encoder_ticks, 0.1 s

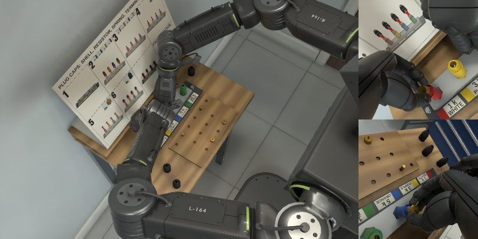R joints 78 16 -104 64 113 -59 -73, 533 -30 83, 7 -19 -98, -36 91 -20, 10, tips 13 29 104, 20 51 105, 6 51 105, -8 34 53, -18 34 48. L joints 85 29 -116 95 54 -54 79, 530 91 83, -20 2 -98, -98 8 20, 9, tips 14 -28 105, 21 -50 106, 5 -49 105, -9 -34 52, -18 -33 47. Torso joints 792. Base. Camera 187 399 1189, 24 -32 -92, -83 -56 -2
2936,2233,862,2775,3335,1372,1212,10,13,29,104,20,51,105,6,51,105,-8,34,53,-18,34,48,3014,2379,733,3129,2660,1428,2952,9,14,-28,105,21,-50,106,5,-49,105,-9,-34,52,-18,-33,47,792,0,0,2048

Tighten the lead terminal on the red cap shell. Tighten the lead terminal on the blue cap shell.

2995,2292,764,2930,3201,1592,1748,0,14,33,103,20,50,105,5,49,105,-8,34,52,-18,33,46,3050,2397,680,3086,2859,1644,2426,0,13,-34,103,20,-46,104,5,-47,104,-9,-34,52,-18,-34,47,792,0,0,2048
